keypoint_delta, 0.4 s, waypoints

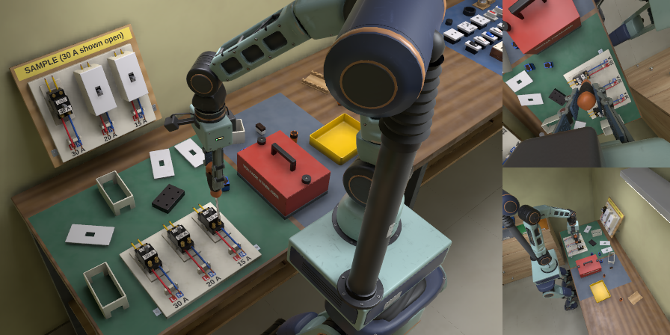R -78 903 863, 1 100 0, 41 0 -91, 32. Base. Camera 1920, 0 71 70, 100 -1 0

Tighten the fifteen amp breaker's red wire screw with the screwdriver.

R500502500513500471488500529
